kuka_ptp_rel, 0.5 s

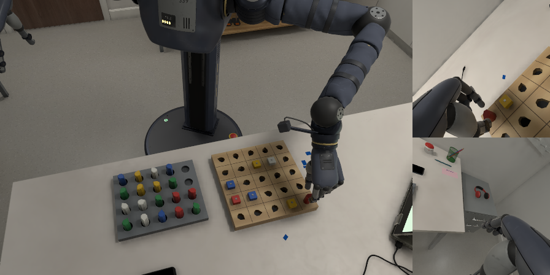R joints 89 67 -54 120 78 -97 47, 475 -294 1062, 0 0 -100, 100 0 0, 96, tips 15 -12 123, 21 106 124, 4 106 125, -13 107 122, -28 104 102. L joints 55 90 -69 108 55 -49 53, 487 501 812, 1 1 -100, -94 -33 -2, 12, tips 15 -29 124, 15 -67 126, 7 -45 63, -10 -42 56, -22 -41 51. Torso joints 585. Camera 944 346 1526, -60 -18 -78, -30 96 1

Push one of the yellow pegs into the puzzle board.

L: PTP_REL {A1 1.62, A2 -6.98, A3 3.46, A4 6.62, A5 0.76, A6 -6.41, A7 -4.48}
L: GRIP(20.2)
L: SET_middle({middle_x 0.0, middle_y 0.7, middle_z 6.7})
L: SET_ring({ring_x 0.1, ring_y 1.6, ring_z 5.4})
L: SET_little({little_x 0.4, little_y 1.6, little_z 7.2})
